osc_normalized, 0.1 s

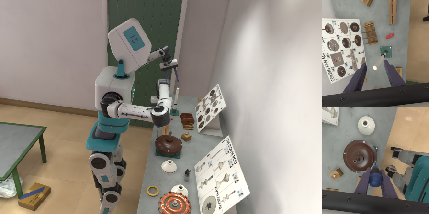R 329 -83 217, 0 0 -100, -100 -6 0, 29. L 423 353 320, 39 11 -91, -92 2 -39, 55. Base. Camera 268 -1362 1024, 4 88 -48, 99 1 11

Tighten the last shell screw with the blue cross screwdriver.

[-0.002, -0.001, -0.018, 0.000, 0.000, 0.019, 1.00, 0.000, 0.000, 0.000, 0.000, 0.000, 0.000, 0.14, 0.000, 0.000, 0.000]
